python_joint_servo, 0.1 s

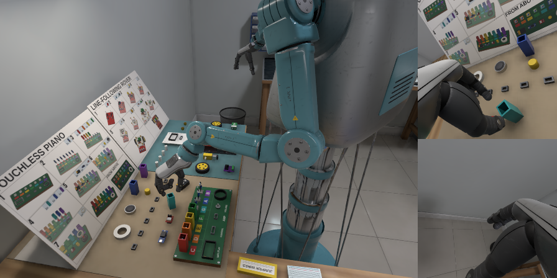R joints 64 36 -78 94 35 -68 64, 543 -165 254, 0 0 -100, 100 0 0, 96, tips 15 -12 123, 21 106 124, 4 106 125. L joints -28 5 24 112 -16 -66 61, 209 480 79, 0 1 -100, -28 -96 -1, 19, tips 15 -23 124, 15 -70 125, 6 -43 73. Torso joints 494. Base. Camera -376 774 668, 67 -52 -53, -62 -78 -2
right.servo_j([1.110, 0.632, -1.355, 1.647, 0.608, -1.187, 1.110])
right.gripper.move(0.096)
right.move_thumb(0.015, -0.012, 0.123)
right.move_index(0.021, 0.106, 0.124)
right.move_middle(0.004, 0.106, 0.125)
left.servo_j([-0.482, 0.095, 0.421, 1.950, -0.283, -1.149, 1.072])
left.gripper.move(0.019)
left.move_thumb(0.015, -0.023, 0.124)
left.move_index(0.015, -0.070, 0.125)
left.move_middle(0.006, -0.043, 0.073)
torso.move(0.494)
base.move(0.000, 0.000, 0.000)

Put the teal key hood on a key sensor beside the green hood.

left.servo_j([-0.432, 0.109, 0.411, 1.917, -0.296, -1.203, 1.110])
left.move_middle(0.006, -0.043, 0.074)
